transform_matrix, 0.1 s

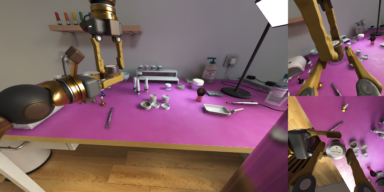R 479 -204 219, 1 0 -100, 13 -99 0, 61. L 481 -201 184, 34 -94 0, -94 -34 0, 51. Camera 157 -61 282, 65 -60 -47, -67 -74 1
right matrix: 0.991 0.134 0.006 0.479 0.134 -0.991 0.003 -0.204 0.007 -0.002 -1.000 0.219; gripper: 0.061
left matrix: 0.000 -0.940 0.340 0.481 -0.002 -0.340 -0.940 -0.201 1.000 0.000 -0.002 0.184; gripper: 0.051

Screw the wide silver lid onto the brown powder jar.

right matrix: 0.982 0.190 0.002 0.480 0.190 -0.982 -0.001 -0.204 0.002 0.001 -1.000 0.218
left matrix: -0.001 -0.939 0.343 0.480 -0.001 -0.343 -0.939 -0.202 1.000 -0.001 -0.001 0.183; gripper: 0.039
